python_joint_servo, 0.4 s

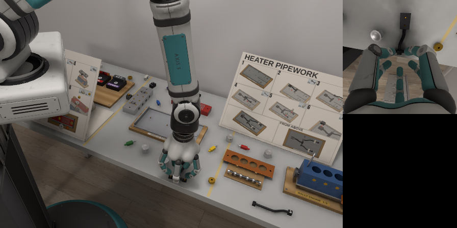R joints 22 48 120 0 13 63, 443 -155 52, 0 0 -100, 9 -100 0, 44, tips 0 -30 147, 28 -9 147, 18 24 147, -18 24 147, -29 -9 147. Torso joints 815. Base. Camera 208 -659 733, 28 72 -64, 95 -32 6
arm.servo_j([0.384, 0.834, 2.090, -0.006, 0.220, 1.099])
arm.gripper.move(0.044)
arm.move_thumb(0.000, -0.030, 0.147)
arm.move_index(0.028, -0.009, 0.147)
arm.move_middle(0.018, 0.024, 0.147)
arm.move_ring(-0.018, 0.024, 0.147)
arm.move_little(-0.029, -0.009, 0.147)
torso.move(0.815)
base.move(0.000, 0.000, 0.000)

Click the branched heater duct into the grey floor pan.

arm.servo_j([0.387, 0.892, 2.063, -0.009, 0.189, 1.117])
arm.gripper.move(0.045)
arm.move_thumb(0.000, -0.031, 0.147)
arm.move_index(0.028, -0.010, 0.147)
arm.move_middle(0.018, 0.025, 0.147)
arm.move_ring(-0.018, 0.025, 0.147)
arm.move_little(-0.028, -0.009, 0.147)
